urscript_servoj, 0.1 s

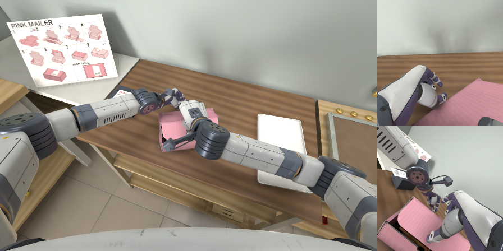R joints 39 27 -70 120 -9 -72 63, 510 14 156, 43 14 -89, 85 27 45, 64, tips 16 -8 124, 15 98 125, 6 44 74, -10 40 66, -22 39 60. L joints 61 29 -88 74 54 -18 64, 653 17 60, 0 -60 -80, -99 12 -8, 8, tips 15 -30 124, 15 -65 126, 6 -43 74, -10 -40 66, -21 -39 59. Torso joints 776. Base. Head 0 55. Camera 122 0 657, 58 0 -81, 0 -100 0
servoj([0.6742, 0.4675, -1.2189, 2.0973, -0.1526, -1.2606, 1.1064]) # right
rq_move(86) # right
set_thumb([0.016, -0.008, 0.124]) # right
set_index([0.015, 0.098, 0.125]) # right
set_middle([0.006, 0.044, 0.074]) # right
set_ring([-0.010, 0.040, 0.066]) # right
set_little([-0.022, 0.039, 0.060]) # right
servoj([1.0619, 0.5006, -1.5401, 1.2877, 0.9473, -0.3136, 1.1162]) # left
rq_move(233) # left
set_thumb([0.015, -0.030, 0.124]) # left
set_index([0.015, -0.065, 0.126]) # left
set_middle([0.006, -0.043, 0.074]) # left
set_ring([-0.010, -0.040, 0.066]) # left
set_little([-0.021, -0.039, 0.059]) # left
set_torso([0.776])
set_base([0.000, 0.000, 0.0000])
set_head([-0.0009, 0.9514])

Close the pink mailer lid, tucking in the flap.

servoj([0.6201, 0.4824, -1.2350, 2.0631, -0.3196, -1.1594, 1.1719]) # right
rq_move(97) # right
set_thumb([0.014, -0.004, 0.125]) # right
set_index([0.015, 0.099, 0.125]) # right
set_little([-0.021, 0.039, 0.060]) # right
servoj([1.0617, 0.4975, -1.5419, 1.2828, 0.9491, -0.3109, 1.1148]) # left
rq_move(229) # left
set_thumb([0.015, -0.028, 0.124]) # left
set_index([0.016, -0.065, 0.125]) # left
